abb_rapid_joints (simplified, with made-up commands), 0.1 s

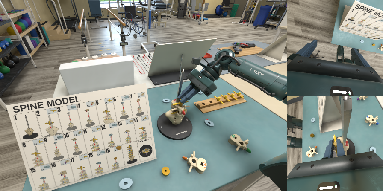R joints 58 68 -54 86 -59 84 -75, 465 -307 178, 1 71 -71, 100 -1 0, 12. L joints 148 60 -118 108 -57 105 -135, 361 298 380, 0 0 -100, 0 -100 0, 110. Torso joints 324. Base. Head -18 38. Camera 111 -27 525, 75 -24 -62, -31 -95 0
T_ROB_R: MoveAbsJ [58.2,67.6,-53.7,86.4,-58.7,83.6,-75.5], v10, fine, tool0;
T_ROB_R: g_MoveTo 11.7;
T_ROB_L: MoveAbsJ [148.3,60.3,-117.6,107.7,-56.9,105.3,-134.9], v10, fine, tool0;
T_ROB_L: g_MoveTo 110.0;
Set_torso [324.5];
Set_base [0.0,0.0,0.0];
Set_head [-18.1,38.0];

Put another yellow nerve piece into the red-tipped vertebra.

T_ROB_R: MoveAbsJ [56.9,67.6,-53.9,86.2,-58.9,82.6,-76.7], v80, fine, tool0;
T_ROB_R: g_MoveTo 0.1;
Set_base [-0.1,0.0,0.0];
